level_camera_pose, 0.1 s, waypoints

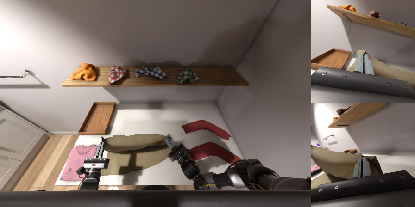R 76 675 280, -59 -5 80, 81 0 59, 2. L -308 602 223, -1 -9 100, 100 0 1, 3. Base. Head 0 48. Camera 1608, 0 74 67, 100 0 0
R519669320441495580581500559002 L423651306499491600600500501003 B500500500 E500500

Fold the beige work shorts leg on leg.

R519667323443491582582500557000 L423647311499487599600500501000 E501500
